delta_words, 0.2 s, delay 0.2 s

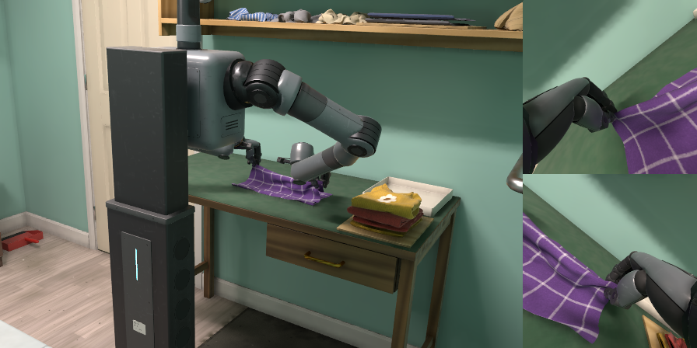R 218 575 1785, 18 94 28, 50 -33 80, 0, tips 16 43 121, 24 57 124, 6 58 124, -13 53 121. L -11 563 1997, 17 95 28, -51 32 -80, 0, tips 16 -48 120, 24 -56 125, 6 -57 124, -13 -51 121. Base. Camera 637, 1 29 96, 100 -3 0

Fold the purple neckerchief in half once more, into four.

R right 6 down 9 away 9 tipaway 3 tipright 1t504521489i499485493m500492497r500500500 L right 7 down 18 away 12 tipaway 2 tipright 2t505481490i499516493m500508496r500500500 B500500500
